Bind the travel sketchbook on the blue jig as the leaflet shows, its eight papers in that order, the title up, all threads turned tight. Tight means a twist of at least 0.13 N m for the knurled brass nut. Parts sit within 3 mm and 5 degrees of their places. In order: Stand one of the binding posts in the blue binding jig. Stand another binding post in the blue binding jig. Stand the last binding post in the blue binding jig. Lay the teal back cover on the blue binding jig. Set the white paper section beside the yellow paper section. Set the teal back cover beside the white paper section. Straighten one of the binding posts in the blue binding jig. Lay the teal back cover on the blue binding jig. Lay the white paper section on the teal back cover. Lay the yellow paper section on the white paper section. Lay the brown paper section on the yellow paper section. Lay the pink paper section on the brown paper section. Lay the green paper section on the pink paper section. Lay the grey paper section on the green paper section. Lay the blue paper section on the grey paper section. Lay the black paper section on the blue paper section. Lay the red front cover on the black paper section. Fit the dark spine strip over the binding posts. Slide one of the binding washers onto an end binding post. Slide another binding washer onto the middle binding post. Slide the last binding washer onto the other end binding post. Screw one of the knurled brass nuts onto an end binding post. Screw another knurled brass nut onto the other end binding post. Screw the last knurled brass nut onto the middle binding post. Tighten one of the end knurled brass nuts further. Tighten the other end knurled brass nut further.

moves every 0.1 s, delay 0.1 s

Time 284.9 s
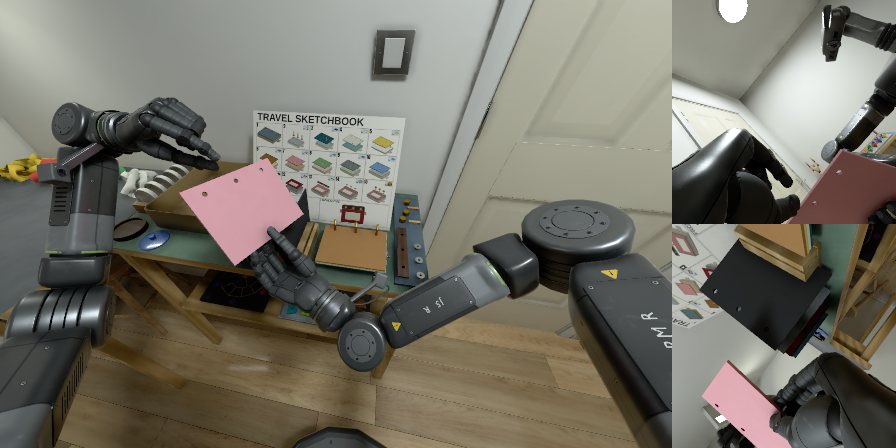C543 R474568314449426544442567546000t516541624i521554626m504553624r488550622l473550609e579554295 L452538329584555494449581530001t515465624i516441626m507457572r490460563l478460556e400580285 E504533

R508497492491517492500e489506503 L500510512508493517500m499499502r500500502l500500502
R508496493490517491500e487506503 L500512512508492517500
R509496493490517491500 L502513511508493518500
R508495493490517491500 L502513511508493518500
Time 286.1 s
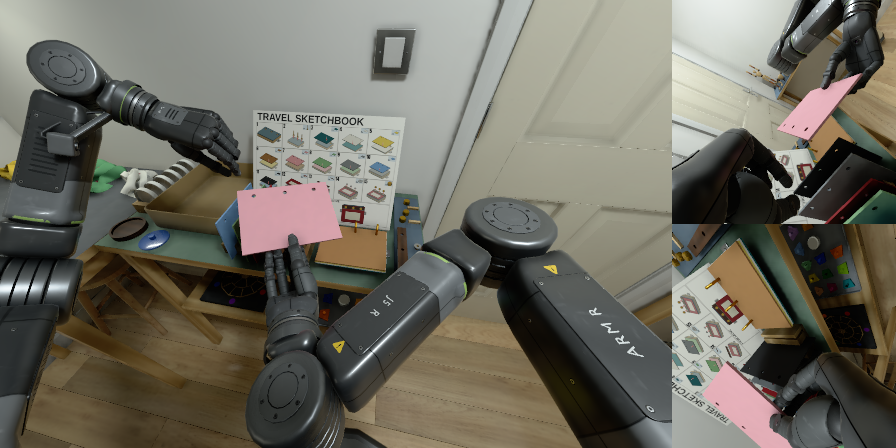C543 R484568309476466591499594534000t516540624i521554626m505553625r487550622l473550609e555552298 L450554346528590532405521525002t515465624i516441626m506456574r490460566l479461559e397565287 E504533

R508496494490518492500e471443487 L502532509506494514500
R508496495489518492500e476457486 L502537506504496510500
R507496495489517492500e479466486 L501534503
R507496496490517491500e481473487 L501523500e497510495
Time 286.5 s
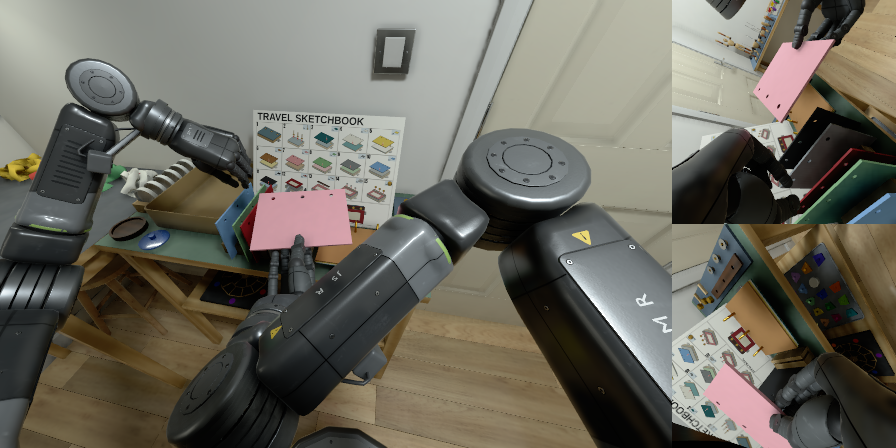C543 R487567308495479598515596521000t516540624i521554626m505553625r487550622l473550609e544530293 L450565350509591541402501518002t515465624i516441626m506456574r490460566l479461559e396568285 E504533

R507497495490517491500e481479487 L501511499501500500500
R507497496490517492500e484481488
R508498496489517492500e486484489
R512505498488515495500t499520491e494493495
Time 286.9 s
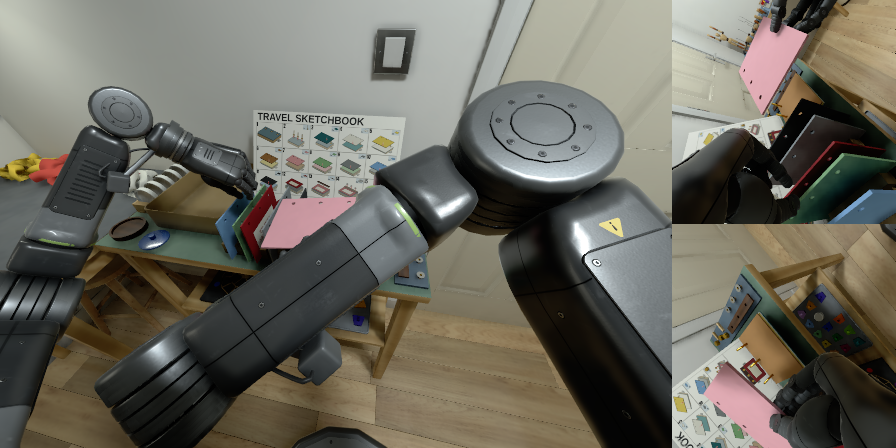C543 R490566307516492598529595503000t516540624i521554626m505553625r487550622l473550609e537520288 L450571350507591542402500518002t515465624i516441626m506456574r490460566l479461559e395571283 E504533

R518516500487513499500
R525528504487507505500
R528536506488501511500e539526519
R527537507491496514500e545527518
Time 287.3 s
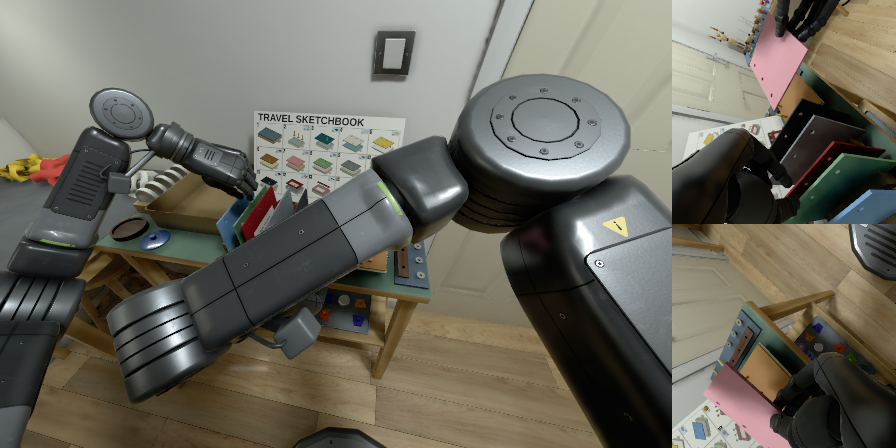C543 R497572307532507595531594483000t515540624i521554626m505553625r487550622l473550609e539521289 L450572350508591542402500518002t515465624i516441626m506456574r490460566l479461559e395571284 E504533

R522532506494494514500e544529515
R514521504497495510500e531522509
R507510501e517514505 L500498498
hold
